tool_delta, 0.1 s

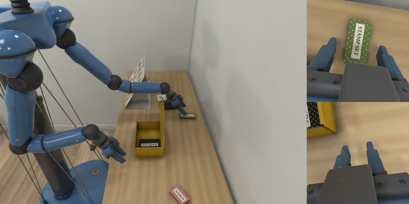R -155 829 668, 57 82 2, 4 0 -100, 35. L 218 841 1090, 64 77 -2, -4 0 -100, 82. Base. Camera 903, 0 58 81, 100 0 0

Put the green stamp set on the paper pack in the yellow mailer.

R500500500 L492501510500500500500 B500500500
